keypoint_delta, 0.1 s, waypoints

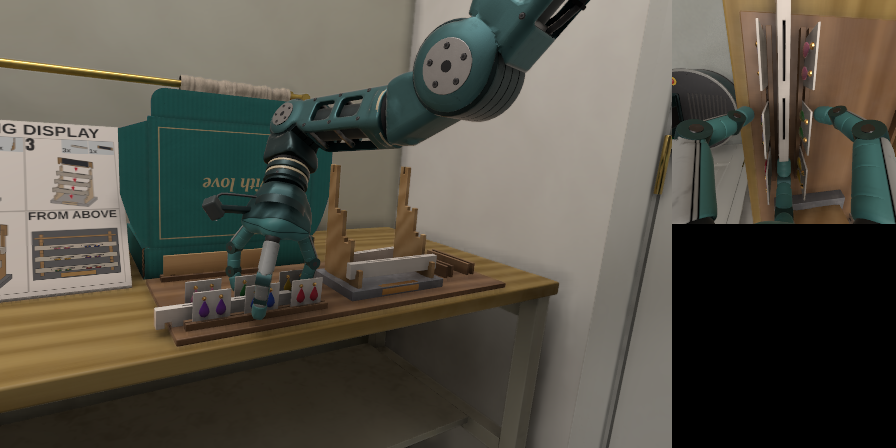R -87 217 585, -14 99 5, -2 -6 100, 80, tips 0 -48 153, 42 24 153, -42 24 152. Base. Camera 254, 1 19 98, 100 -6 0

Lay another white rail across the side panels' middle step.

R472497483498499502498501493t500500500i500500500m500500500 B500500500
